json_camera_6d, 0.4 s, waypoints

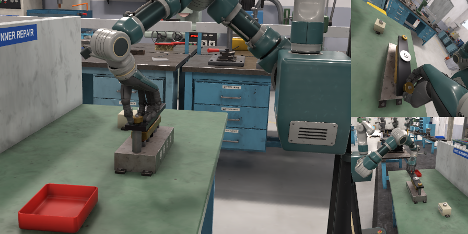R -101 2 1263, -2 97 23, 60 -17 78, 24, tips 15 28 124, 21 66 125, 4 67 125, -12 63 122, -28 65 110. Base. Camera 450, 2 -97 -24
{"arm": {"position": [-0.101, 0.002, 1.263], "rotation": [-0.797, -0.153, 0.584, 0.604, -0.174, 0.778], "gripper": 0.024, "thumb": [0.015, 0.028, 0.124], "index": [0.021, 0.066, 0.125], "middle": [0.004, 0.067, 0.125], "ring": [-0.012, 0.063, 0.122], "little": [-0.028, 0.065, 0.110]}, "base": [0.000, 0.000, 0.000]}

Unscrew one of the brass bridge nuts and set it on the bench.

{"arm": {"position": [-0.101, 0.002, 1.263], "rotation": [-0.987, -0.054, 0.152, 0.161, -0.224, 0.961], "gripper": 0.008, "thumb": [0.016, 0.044, 0.120], "index": [0.020, 0.055, 0.122], "middle": [0.004, 0.061, 0.123], "ring": [-0.012, 0.061, 0.122], "little": [-0.028, 0.063, 0.109]}, "base": [0.000, 0.000, 0.000]}
